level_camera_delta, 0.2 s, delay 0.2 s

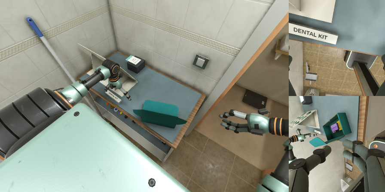R 354 523 248, -59 66 46, 51 75 -41, 21, tips 0 -19 146, 12 18 147, -12 19 147. L -176 695 514, 0 100 -3, 89 -2 -46, 126, tips 0 91 135, 12 -90 136, -12 -90 136. Base. Head 38 54. Camera 805, 0 81 59, 100 0 0

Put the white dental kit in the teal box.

R500500500500500500501t500500500i500500500m500500500 L446515539503522500500t500508494i500492494m500492494 B500500500
